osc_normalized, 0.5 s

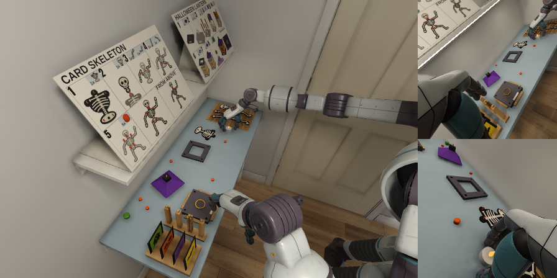R 906 -52 20, 0 1 -100, 51 86 1, 50, tips 22 22 153, 30 93 155, 6 93 154. L 360 481 295, 0 0 -100, -100 0 0, 119, tips 21 14 152, 30 -130 154, 6 -130 154. Base. Camera 161 769 958, 55 -48 -69, -63 -77 3

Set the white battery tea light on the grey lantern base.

[-0.001, 0.000, 0.026, 0.000, 0.000, 0.000, 0.29, 0.001, 0.029, -0.003, 0.000, -0.033, 0.000, 0.000, -0.029, 0.003, 0.000, 0.000, 0.000, 0.000, 0.000, 0.000, -1.00, 0.000, 0.000, 0.000, 0.000, 0.000, 0.000, 0.000, 0.000, 0.000, 0.000, 0.000, 0.000]
